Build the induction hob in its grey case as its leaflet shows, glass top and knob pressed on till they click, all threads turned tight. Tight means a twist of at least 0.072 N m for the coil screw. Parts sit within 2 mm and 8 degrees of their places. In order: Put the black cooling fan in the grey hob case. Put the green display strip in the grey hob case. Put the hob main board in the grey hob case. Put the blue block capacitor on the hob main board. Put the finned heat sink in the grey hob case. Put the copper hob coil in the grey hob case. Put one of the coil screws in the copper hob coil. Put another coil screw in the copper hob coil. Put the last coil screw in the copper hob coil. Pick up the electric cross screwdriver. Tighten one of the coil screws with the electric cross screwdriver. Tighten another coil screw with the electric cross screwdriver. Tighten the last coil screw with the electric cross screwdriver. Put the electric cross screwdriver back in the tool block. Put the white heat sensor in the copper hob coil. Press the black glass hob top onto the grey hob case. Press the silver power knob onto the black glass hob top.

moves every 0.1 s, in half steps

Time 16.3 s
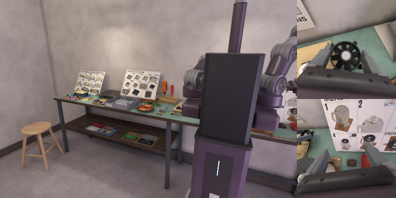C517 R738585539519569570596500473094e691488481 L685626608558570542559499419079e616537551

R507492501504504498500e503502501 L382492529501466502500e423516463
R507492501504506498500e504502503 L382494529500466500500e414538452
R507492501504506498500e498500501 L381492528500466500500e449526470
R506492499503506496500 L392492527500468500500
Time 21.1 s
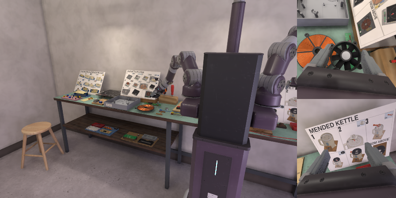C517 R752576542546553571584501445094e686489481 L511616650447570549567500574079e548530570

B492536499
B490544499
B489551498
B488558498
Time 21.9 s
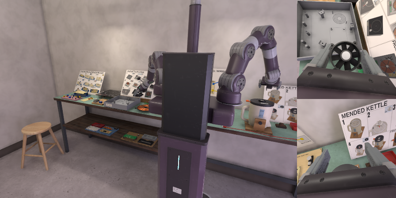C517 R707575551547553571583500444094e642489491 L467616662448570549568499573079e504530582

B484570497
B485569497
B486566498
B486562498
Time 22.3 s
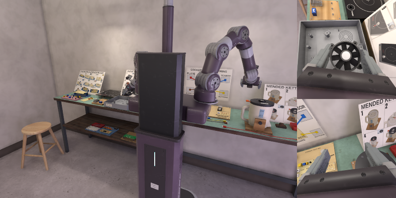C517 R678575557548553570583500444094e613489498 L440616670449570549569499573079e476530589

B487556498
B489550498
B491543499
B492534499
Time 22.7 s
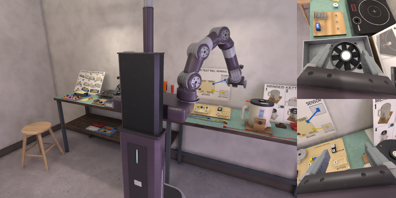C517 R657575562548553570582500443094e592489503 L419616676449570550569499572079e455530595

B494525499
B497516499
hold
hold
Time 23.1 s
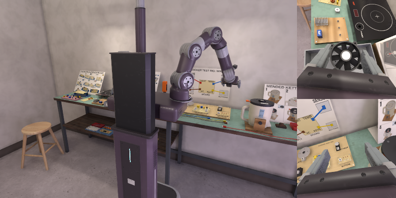C517 R650575563548553570582500443094e585489504 L412616678449570550569499572079e448530597

R503500496500500500500
hold
hold
R497498499
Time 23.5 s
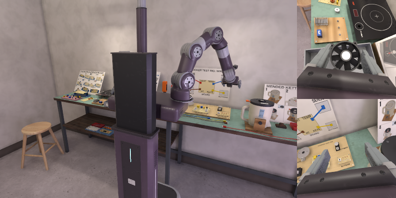C517 R651575563548553570582500443094e585489504 L413616678449570550569499572079e448530597

hold
hold
hold
hold
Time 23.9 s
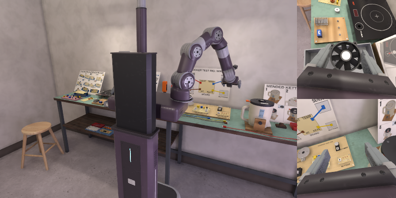C517 R651575563548553570582500443094e585489504 L413616678449570550569499572079e448530597

hold
L506506511
L514516522
L520526535
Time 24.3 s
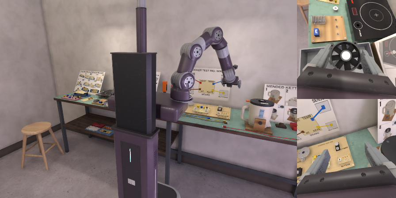C517 R651575563548553570582500443094e585489504 L415619681449570549569499572079e449533599

L524528542
L521524536499500498500
L516516526
L509506513502502499500
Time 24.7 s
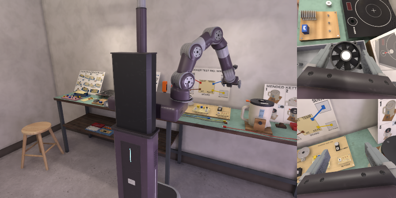C517 R651575563548553570582500443094e585489504 L419624688449571549569500573079e451541603

hold
hold
hold
L507512501
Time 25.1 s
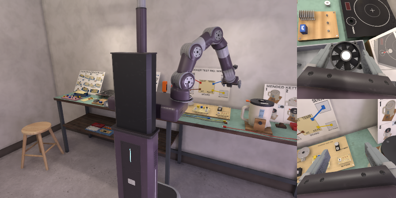C517 R651575563548553570582500443094e585489504 L419624688450571550569499572079e451542603

L513528503
L513542503
L507546501
L504540500
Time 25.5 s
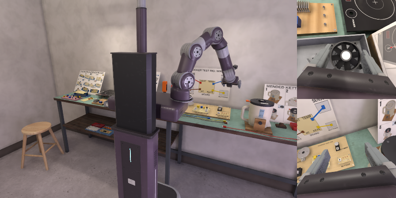C517 R651575563548553570582500443094e585489504 L421633689450571549569499572079e453550604

L502530499
L501516497
hold
hold
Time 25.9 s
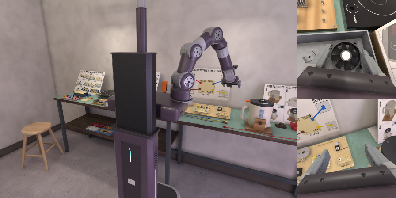C517 R651575563548553570582500443094e585489504 L421637689450571550569499572079e453555604

hold
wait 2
L499498498
L499500498
L499502498
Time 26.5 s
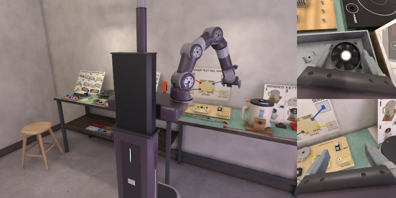C517 R651575563548553570582500443094e585489504 L421637689450571549569499572079e453555604

L499504498
L501506497
L501508497
L501508497
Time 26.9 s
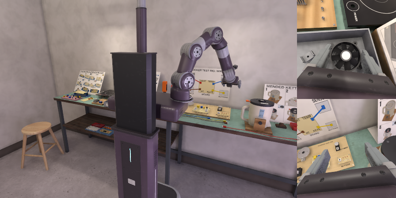C517 R651575563548553570582500443094e585489504 L421639689450571549569499572079e453557604

L499506498500500500500
L499504498
L499506498
L501498497
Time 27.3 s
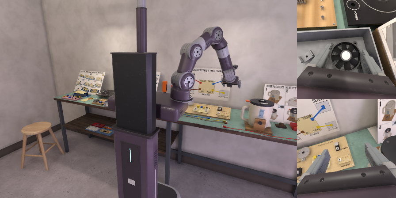C517 R651575563548553570582500443094e585489504 L421640689449571549569500572079e453559604

hold
hold
hold
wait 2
L499498498500500500510
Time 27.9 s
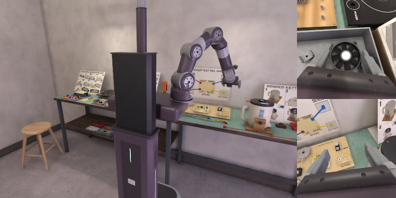C517 R651575563548553570582500443094e585489504 L421640689450571549569499572079e453558604

hold
L499496498
L501480497
L503458496
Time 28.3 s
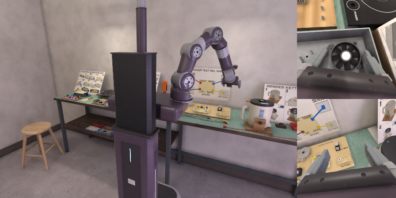C517 R651575563548553570582500443094e585489504 L421639689449571549569500572089e453557604

L517436494500504500500
L541422488499512498463
L572432483497520499500
L597456475497526499500
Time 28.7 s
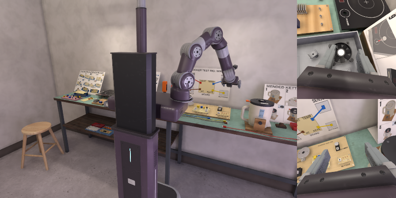C517 R651575563548553570582500443094e585489504 L429625687454571553575499566052e456540602

L611478472496532500500
L616486472496532500500
L618490471497532499500
L618490471497534499500
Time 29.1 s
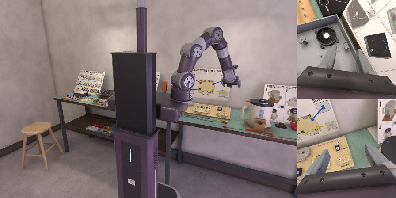C517 R651575563548553570582500443094e585489504 L453622681466572561588501548052e466532596

L618488471497534499500
L618488471497534499500
L617488469496534497500
L617488469495534498500
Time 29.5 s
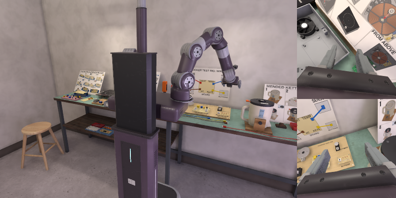C517 R651575563548553570582500443094e585489504 L477619675482573566597501525052e474527590

L617488469496534500500
L617490469497534499500
L619488470497534499500
L619488468497534499500
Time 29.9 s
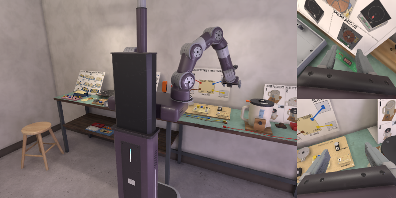C517 R651575563548553570582500443094e585489504 L501617668497574567600502502052e483524586

L619488468496534497500
L617486469496534497500
L616488467497534499500
L616488467497534499500
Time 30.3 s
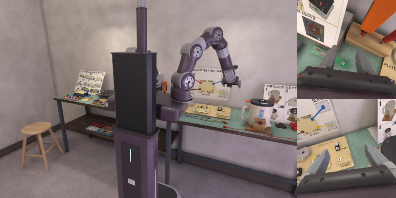C517 R651575563548553570582500443094e585489504 L525615661513576564598501478052e491522583

L614488468497534499500
L610486468497532499500
L590490474499526498500
L566492479499520498500
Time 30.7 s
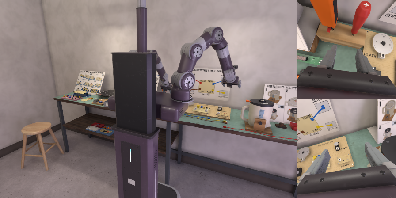C517 R651575563548553570582500443094e585489504 L547613655526577558591501458052e500520582

L537494488499512498500
hold
hold
L497498499
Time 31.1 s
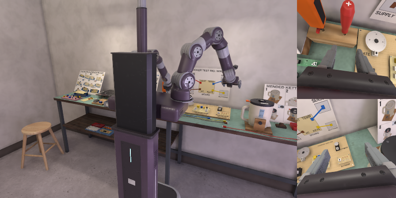C517 R651575563548553570582500443094e585489504 L552612653530577557589500454052e502520582

hold
hold
hold
L496500500
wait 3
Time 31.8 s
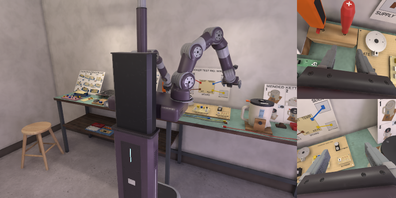C517 R651575563548553570582500443094e585489504 L552612654530577557589500454052e502520582

L496498497 B500502500
B498510500
B495523501
B492536501
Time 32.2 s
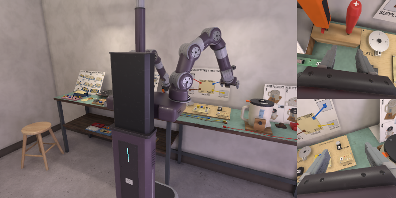C517 R646576565548553570582501443094e580489505 L547613655529577557589500454052e498520583

L488496502 B490548502
B488556502
B487560502
B487560502
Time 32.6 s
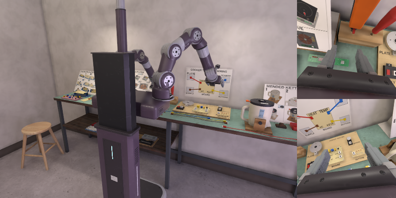C517 R621575572548553570583500444094e558489512 L521612662530577557589500454052e475520589

B488555502
B490547501
B492535501
B495521501
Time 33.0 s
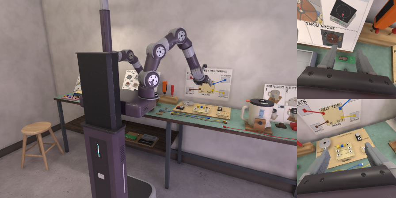C517 R602575577548553570583500444094e539489517 L502612667530577557589499454052e455520594

hold
hold
hold
hold
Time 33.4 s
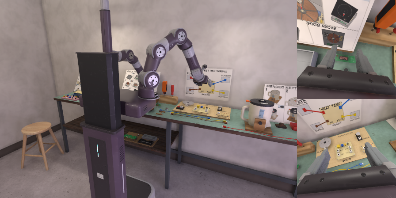C517 R603576577547553570583500444094e537489518 L503612666529577557589500455052e453520595

hold
hold
hold
hold
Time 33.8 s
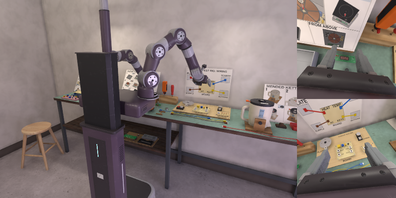C517 R602575577548553570583500444094e537489518 L502612667529577557589500455052e453520595

hold
hold
L496514497
L499534498
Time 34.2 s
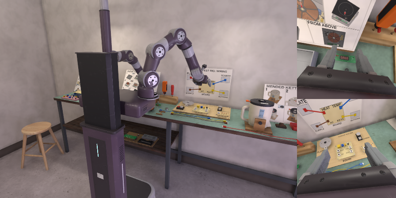C517 R602575577548553570583500444094e537489518 L502615666529577557589500455052e453521595

L499552498
L499560498
L499550498502502499500
L498536496
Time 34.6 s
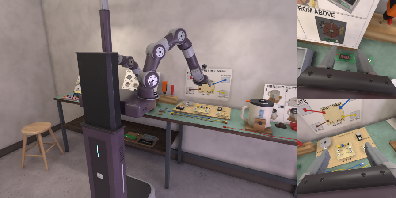C517 R602575577548553570583500444094e537489518 L503626666529577557589500454052e454532595

L499518498
hold
L497498499
hold
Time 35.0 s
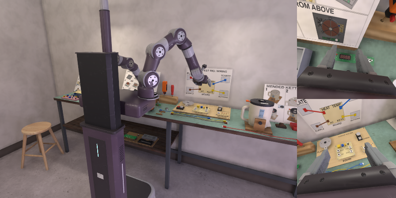C517 R602575577548553570583500444094e537489518 L503627666530577557589500454052e454535595

hold
L499516498499500498500
L501534497
L501544497
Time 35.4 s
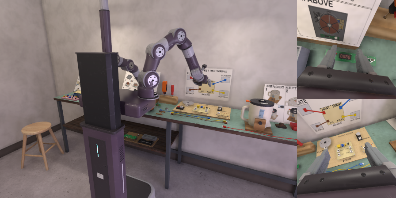C517 R602575577548553570583500444094e537489518 L503632666530577557589499454052e454538595

L501540497
L499536498
L496528497500500500500
L497514499
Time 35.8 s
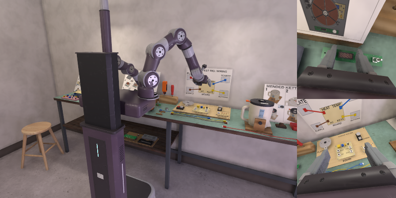C517 R602575577548553570583500444094e537489518 L503639666530577557589499454051e454546595

L497504499
hold
hold
L497502499499500498460
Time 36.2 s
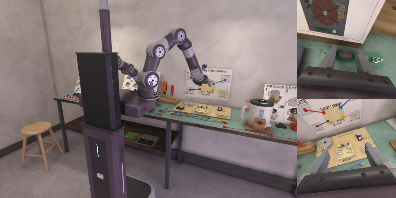C517 R602575577548553570583500444094e537489518 L503639666530577557589500454052e454546595

L497502499499500498460
L499502498497500499460
L498502496497500499490
L498502496500500500490
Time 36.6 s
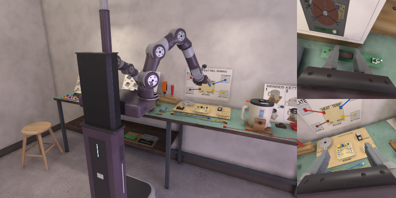C517 R602575577548553570583500444094e537489518 L503639666530577557589499454039e454546595

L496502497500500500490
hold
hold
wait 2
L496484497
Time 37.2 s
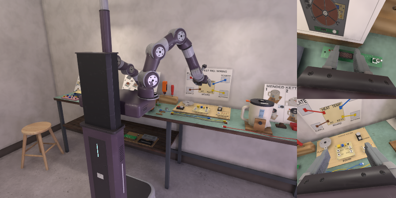C517 R602575577548553570583500444094e537489518 L503639666530577557589499454039e454546595

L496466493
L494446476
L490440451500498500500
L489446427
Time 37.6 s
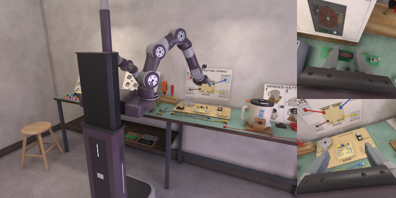C517 R602575577548553570583500444094e537489518 L502630661530576557589499455040e452537591

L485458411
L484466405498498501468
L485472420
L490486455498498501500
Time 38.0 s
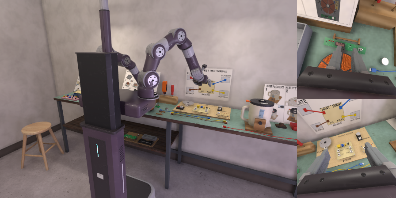C517 R602575577547553570583500444094e537489518 L500623643529577557590499456029e448528577

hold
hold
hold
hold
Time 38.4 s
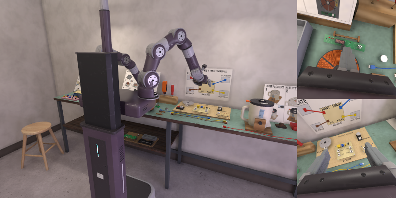C517 R602575577547553570583500444094e537489518 L499623642528577557590499456000e448527577

L498498501500500500540
L498506517502502499540
L499514537504504500540
L500522556508508498526
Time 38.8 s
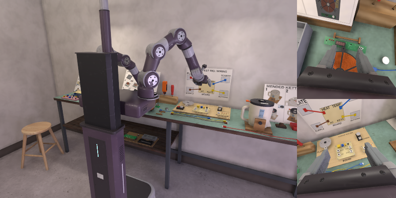C517 R602575577548553570583500444094e537489518 L499624646529576558589500455056e449529579

L501526567510510497500
L498522557508508498500
L499512541506506499500
L499504521
